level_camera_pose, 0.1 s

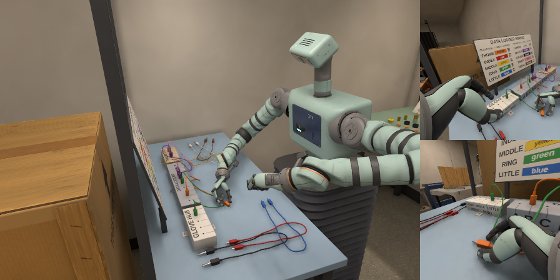R 31 705 958, 41 64 -66, -85 0 -53, 13, tips 13 21 104, 13 58 106, 5 36 62. L 117 478 715, -20 77 60, 98 21 5, 14, tips 13 -20 104, 13 -58 105, 5 -36 62. Base. Camera 1535, -2 40 92, 100 5 0
R508676489541564434415500447013t500500500i500500500m500500500 L529619429480577560598521505014t500500500i500500500m500500500 B500500500

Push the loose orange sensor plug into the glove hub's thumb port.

R508676489541564434415500447007t499504500i500494500m500500499
